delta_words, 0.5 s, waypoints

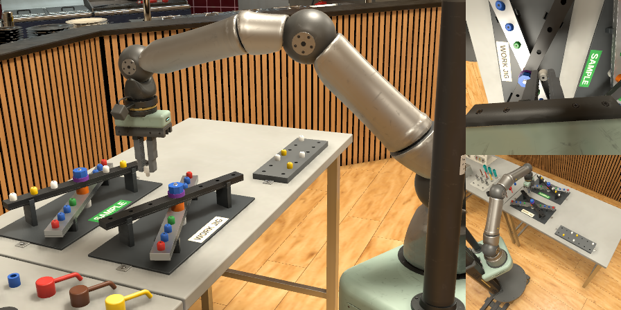R -204 465 1287, 1 100 0, -96 1 29, 15. Base. Camera 1422, -1 33 94, 100 4 0

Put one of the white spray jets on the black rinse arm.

R left 69 down 17 near 81 tipaway 0 close 15 B500500500
